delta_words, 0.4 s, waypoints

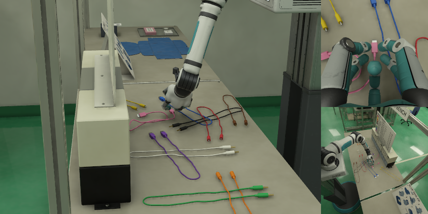R 56 672 1826, -17 65 74, 70 61 -38, 28, tips 0 -24 146, 23 -7 146, 12 16 147, 13 -17 93, -19 -6 147. Base. Camera 716, 0 35 94, 100 0 0

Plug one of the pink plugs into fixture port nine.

R left 3 down 23 away 21 ccw 1 close 1t500500500i500500500m500500500r500500500l501500499 B500500500
